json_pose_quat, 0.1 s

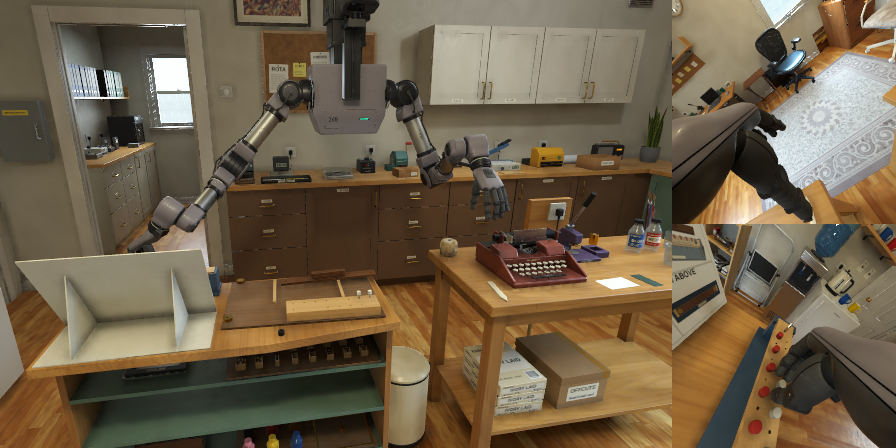R 335 -739 945, -2 2 -100, -17 -99 -1, 16, tips 15 31 125, 22 62 125, 5 63 126, -12 41 59, -27 39 53. L 488 350 1125, 0 0 -100, -100 0 0, 96, tips 15 12 123, 26 -105 124, 5 -106 125, -16 -106 122, -40 -102 103. Base. Camera 1639 -333 1478, -94 17 -30, 18 98 -1
{"right": {"position": [0.335, -0.739, 0.945], "rotation": [0.008, -0.996, 0.085, 0.008], "gripper": 0.016, "thumb": [0.015, 0.031, 0.125], "index": [0.022, 0.062, 0.125], "middle": [0.005, 0.063, 0.126], "ring": [-0.012, 0.041, 0.059], "little": [-0.027, 0.039, 0.053]}, "left": {"position": [0.488, 0.350, 1.125], "rotation": [0.000, -0.707, 0.707, -0.001], "gripper": 0.096, "thumb": [0.015, 0.012, 0.123], "index": [0.026, -0.105, 0.124], "middle": [0.005, -0.106, 0.125], "ring": [-0.016, -0.106, 0.122], "little": [-0.040, -0.102, 0.103]}, "base": [0.000, 0.000, 0.000]}

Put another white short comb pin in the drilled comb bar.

{"right": {"position": [0.334, -0.738, 0.946], "gripper": 0.021, "thumb": [0.015, 0.029, 0.125], "index": [0.023, 0.068, 0.125], "ring": [-0.012, 0.040, 0.065], "little": [-0.027, 0.038, 0.058]}}
